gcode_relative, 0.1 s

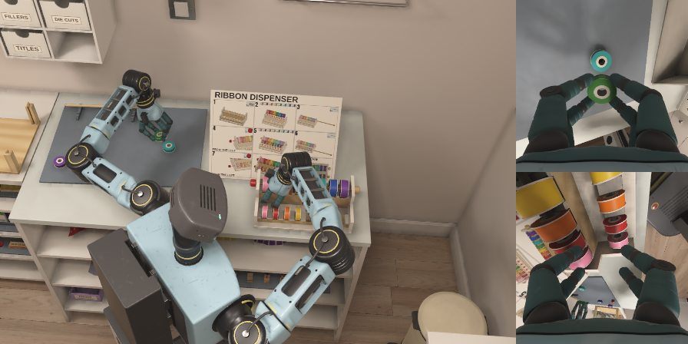R 431 170 124, -6 36 -93, -81 -57 -17, 50, tips 19 -33 131, 19 33 131, -19 34 132, -19 -35 131. L 280 600 98, 13 -21 -97, 64 -73 25, 19, tips 19 17 130, 19 -18 130, -19 -18 130, -19 18 131. Base. Camera -261 -671 1544, 38 51 -77, 81 -58 2

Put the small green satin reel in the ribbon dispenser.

T1 G91 G1 X-13.3 Y15.6 Z4.8 A2.1 B2.7 C-2.0 S50.4
T2 G91 G1 X3.3 Y-21.3 Z5.7 A-2.1 B-2.0 C-1.2 S3.9
